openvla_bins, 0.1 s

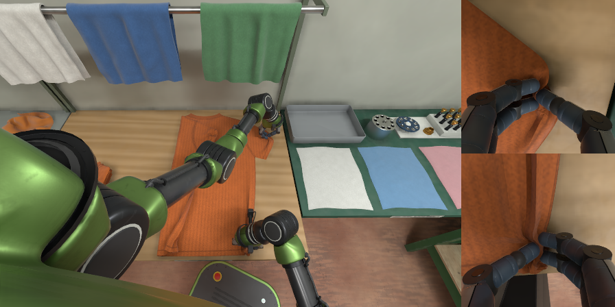R 58 317 715, 0 57 82, 100 0 0, 0, tips 0 -7 142, 12 9 144, -12 8 144. L 180 -89 998, -3 47 88, 100 2 2, 0, tips 0 6 142, 12 -7 144, -12 -6 143. Base. Head 24 55. Camera 1583, 0 -57 -82

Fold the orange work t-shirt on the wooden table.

128 128 128 128 128 128 0 128 128 128 128 128 128 128 128 128 128 128 128 128 128 128 0 128 126 127 128 130 127 128 130 127 128 128 128 128 128
